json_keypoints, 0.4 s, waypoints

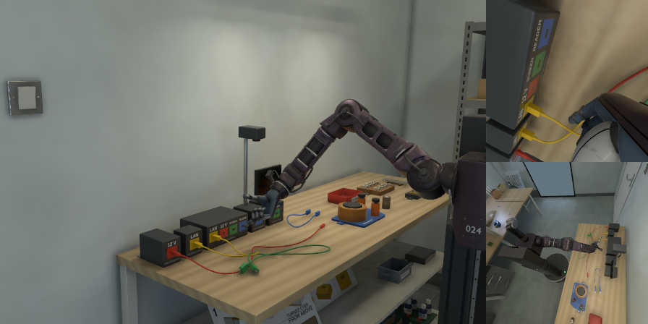R 195 -672 126, 90 -43 -5, -3 4 -100, 59, tips 12 -11 103, 13 86 105, 5 37 62, -8 34 56, -18 32 50. Base. Camera 1377 166 574, -80 -57 -20, -59 81 1
{"arm": {"points": [86.5, -620.5, 131.7, 196.0, -673.5, 165.9, 193.4, -670.6, 86.6], "thumb": [12.2, -10.7, 103.1], "index": [13.2, 85.8, 104.9], "middle": [5.1, 36.7, 62.3], "ring": [-8.4, 33.8, 55.5], "little": [-18.0, 32.4, 49.9]}, "base": [0.0, 0.0, 0.000]}

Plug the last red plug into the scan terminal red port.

{"arm": {"points": [88.9, -620.8, 130.9, 198.4, -673.8, 165.1, 195.8, -670.8, 85.7], "thumb": [12.2, -10.9, 103.2], "index": [13.7, 89.1, 103.8], "middle": [5.0, 36.7, 62.2], "ring": [-8.5, 33.9, 54.9], "little": [-17.8, 32.3, 49.9]}, "base": [71.8, -7.2, -0.180]}
